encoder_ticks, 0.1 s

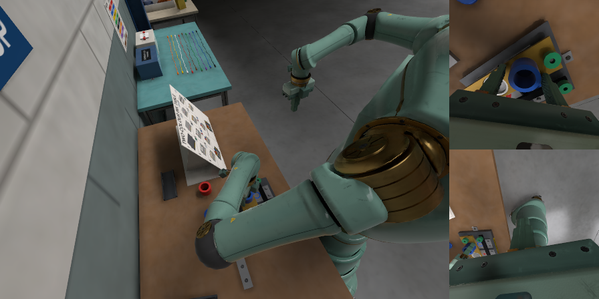R joints 80 41 -94 116 108 -101 127, 376 -156 233, 0 0 -100, -35 -94 0, 0. L joints 43 46 -82 108 75 -89 107, 324 207 56, 0 -1 -100, 27 -96 1, 66. Torso joints 511. Base. Camera 56 500 806, 51 -41 -76, -71 -70 -10
2955,2519,983,3370,3277,900,3498,0,2540,2574,1109,3280,2904,1040,3266,66,511,0,0,2048

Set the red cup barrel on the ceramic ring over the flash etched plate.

2955,2519,983,3370,3277,900,3498,0,2547,2579,1111,3292,2914,1030,3274,66,511,0,0,2048
